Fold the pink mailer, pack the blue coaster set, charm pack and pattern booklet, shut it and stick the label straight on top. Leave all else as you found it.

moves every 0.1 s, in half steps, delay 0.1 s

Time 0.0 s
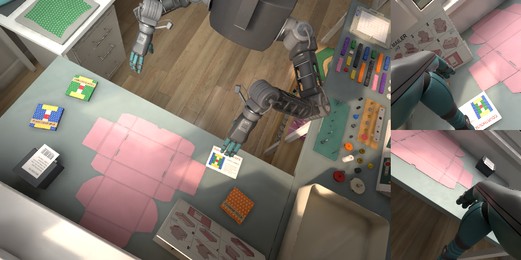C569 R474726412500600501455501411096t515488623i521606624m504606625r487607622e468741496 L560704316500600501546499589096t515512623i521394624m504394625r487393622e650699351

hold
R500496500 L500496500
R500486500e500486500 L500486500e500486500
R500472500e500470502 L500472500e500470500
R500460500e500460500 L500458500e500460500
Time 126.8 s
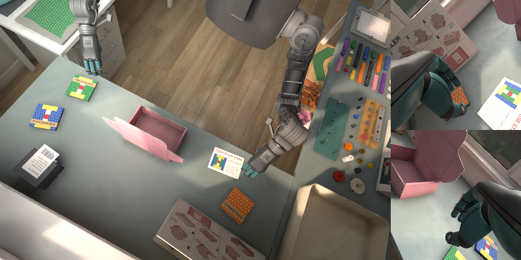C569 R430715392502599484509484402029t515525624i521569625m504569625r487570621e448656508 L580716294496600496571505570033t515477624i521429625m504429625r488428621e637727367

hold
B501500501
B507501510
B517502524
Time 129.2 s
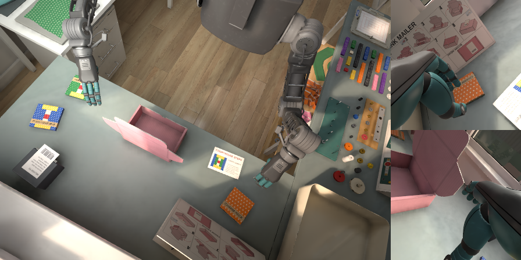C569 R432715368504599485519484403096t514466609i521628608m504627611r488627608e437656485 L590715285497600496563505577033t515477624i521429625m504429625r488428621e640727364

R492500499500502502500t501504503i500493506m500493506r500495504
R456502492503506506500t500512509i500489509m500489509r500489509
R423504487504510512500t500509507i500498501m500499500r500495505
R409506483504512514500t500499500i500496503m500496503r500496503
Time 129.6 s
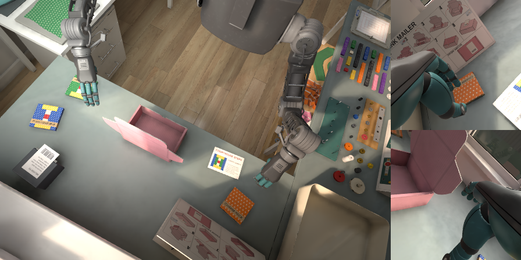C569 R428715367502599486517485403096t515469611i521623613m504623614r488625610e437658484 L590715286497600496563505577033t515477624i521429625m504429625r488428621e640727364

R407510483504514514500t500499499i500496503m500496503r500497502
R409514485504514514500i500496503m500496504
R409518485504514516500t500503502i500498502m500498502
R411524484504514516500i500499501
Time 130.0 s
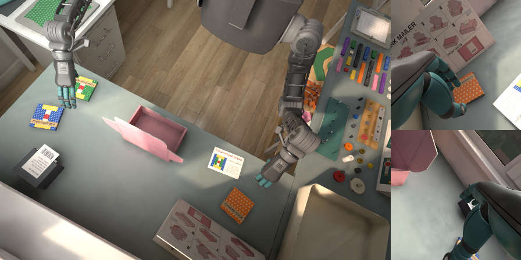C569 R408718364491599489509490401096t515471613i521619616m504619617r488620614e436667478 L590715285497600496563505577033t515477624i521429625m504429625r488428621e640727364

R415532484504514516500
R417542485504514516500t500502501
R419548485504514516500t500504502i500496502m500497501
R423554487504512514500t500514506i500491504m500494501
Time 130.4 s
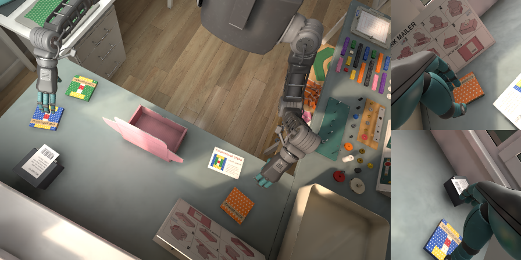C569 R388724360480598494500494400096t515474615i521618617m504619618r488619614e435676468 L590715285497600496563505577033t515477624i521429625m504429625r488428621e640727364

R432556487504512516500t500500501i500501499m500500499
R448544489504514516500t500497499i500504498m500503499
R467528493504512514500
R483514496503508510500
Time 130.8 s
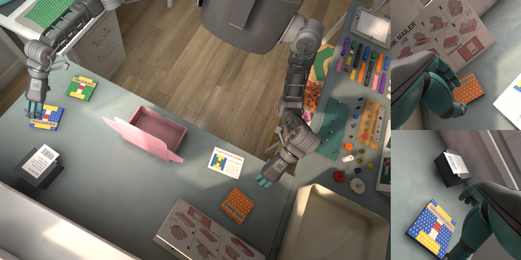C569 R374735358470595500491497400096t515478618i521616618m504617618r488619614e436682458 L590715285497600496563505577033t515477624i521429625m504429625r488428621e640727364

Rt500499499
hold
hold
R501530480
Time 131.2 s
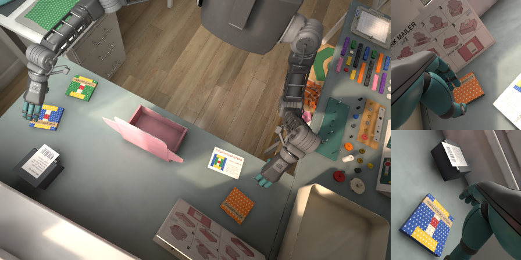C569 R371737358466594502488498401096t515476616i521617617m504619618r488619614e436683456 L590715285497600496563505577033t515477624i521429625m504429625r488428621e640727364

R498560460
R501578464500498500500
R500578484
R500564498
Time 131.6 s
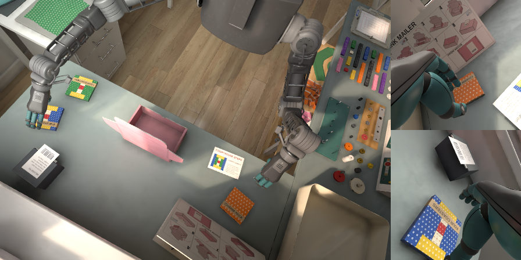C569 R371748352466594502488498401096t515476616i521617617m504619618r488619614e439688448 L591715285497600496563505577033t515477624i521429625m504429625r488428621e640727364

R500542500
R500520500
hold
hold
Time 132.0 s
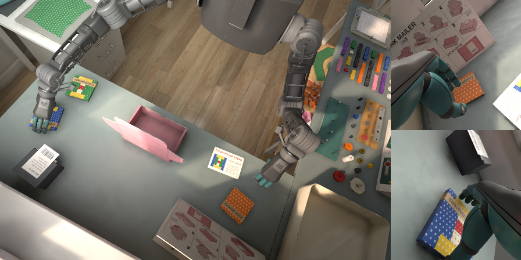C569 R371757351466594502488498401096t515476616i521617617m504619618r488619614e441692444 L590715285497600496563505577033t515477624i521429625m504429625r488428621e640727364

R500500500t500502502i500494504m500494504r500494504
Rt500511507i500488507m500488507r500488507
R500498498t500511507i500488507m500488507r500488506
Rt500510505i500487505m500488504r500488504
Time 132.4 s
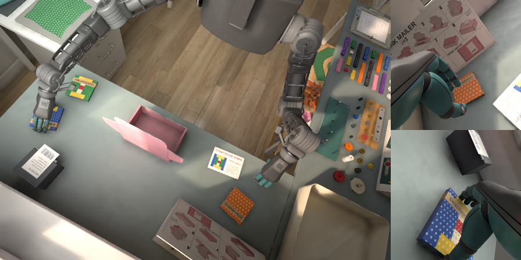C569 R371757351465594502488498401096t515478618i521612621m504613622r488613618e441692444 L590715285497600496563505577033t515477624i521429625m504429625r488428621e640727364

Rt501508503i500497501m500500499r500495501
Rt501516505i499494502m500501499
Rt501525506i499491502m500499499
Rt501526506i499488503m500496500
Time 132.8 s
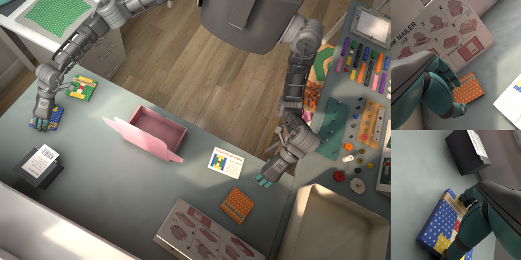C569 R371757351466594502488498401096t514482621i521609623m504607624r488604621e441691444 L590715285497600496563505577033t515477624i521429625m504429625r488428621e640727364

Ri500486504m500494501r500498501
Rt501522505r500497501
R502500500
hold
hold
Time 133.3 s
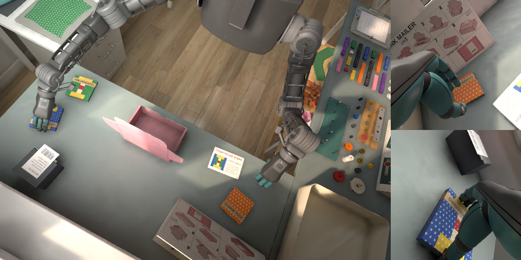C569 R371757351465594502488498401096t514485622i521609623m504607624r488604621e441691444 L590715286497600496563505577033t515477624i521429625m504429625r488428621e640727364

hold
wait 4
R500476500
R500448500498498500500t502521505i499486504
R498416500498490500500
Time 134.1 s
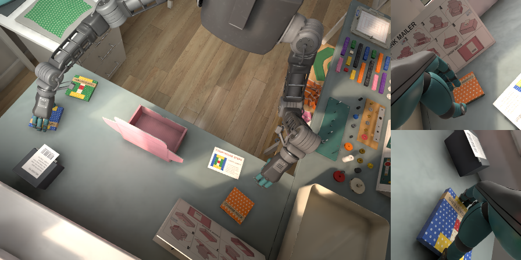C569 R372754351466594502489498401096t514485622i521609623m504607624r488604622e440691445 L591715285497600496563505577033t515477624i521429625m504429625r488428621e640727364

R505402503500480500500
R536418509500476500500
R573452518500476500500
R600478522500476500500
